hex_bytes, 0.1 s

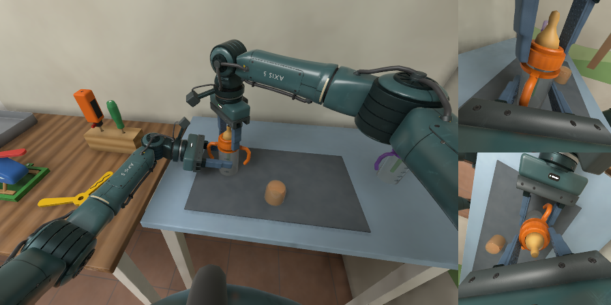R 0 350 445, 0 100 -1, -52 0 85, 55. L -4 414 444, 98 20 1, 1 0 -100, 55. Base. Camera 472, 0 67 74, 100 0 0

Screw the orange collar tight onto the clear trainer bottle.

800800800803801A668F68008008008008008008C9800800800
